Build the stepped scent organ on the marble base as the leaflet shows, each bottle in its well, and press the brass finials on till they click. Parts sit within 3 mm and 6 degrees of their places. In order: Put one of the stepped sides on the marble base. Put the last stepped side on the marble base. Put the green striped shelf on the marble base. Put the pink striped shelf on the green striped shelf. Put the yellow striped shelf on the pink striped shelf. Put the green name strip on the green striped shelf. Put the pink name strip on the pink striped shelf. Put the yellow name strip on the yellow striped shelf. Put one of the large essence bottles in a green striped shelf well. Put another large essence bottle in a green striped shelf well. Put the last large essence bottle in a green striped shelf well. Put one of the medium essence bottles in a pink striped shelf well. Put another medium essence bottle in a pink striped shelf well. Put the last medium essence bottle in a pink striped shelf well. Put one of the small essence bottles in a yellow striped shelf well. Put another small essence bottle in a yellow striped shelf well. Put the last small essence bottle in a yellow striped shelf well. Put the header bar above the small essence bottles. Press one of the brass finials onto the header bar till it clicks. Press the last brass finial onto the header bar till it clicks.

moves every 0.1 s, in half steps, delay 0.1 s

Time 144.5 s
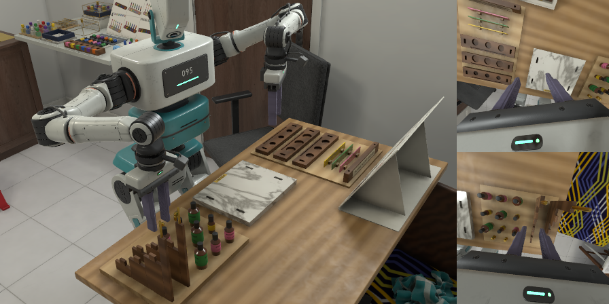C530 R450682480499600501440500420034e385628514 L531669596500600500476500403070e552606668

R507518491 L526544555502464500500
R502506496498500498500 L528544553502464500500
L528544553500464500500e504520557
L528546553500466500500e500516558
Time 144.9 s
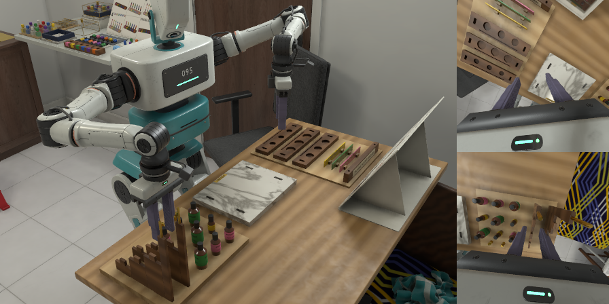C530 R452686478500600500440500420034e387629513 L537679608500600500504500400070e555612681

L528546553500466500500e500524558
L526544553500464500500
L526546555502464498500
L528546553502466498500
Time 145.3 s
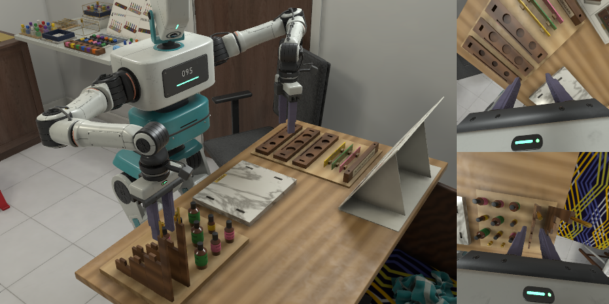C530 R452686477500600500440500420034e387629513 L544689620500600499531500405070e555617694

L528544553500466500500
L528544553500464500500
L526546555500464500500
L526546553500466500500
